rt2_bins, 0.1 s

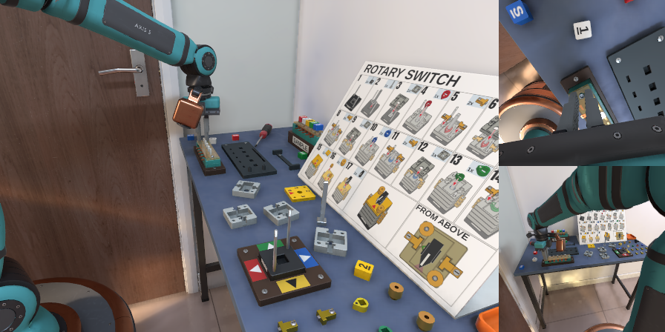R 511 367 833, 0 0 -100, 99 -15 0, 11. Camera 488 -516 1119, 17 90 -40, 98 -19 0

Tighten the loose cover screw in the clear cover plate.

0 137 136 130 128 127 131 173
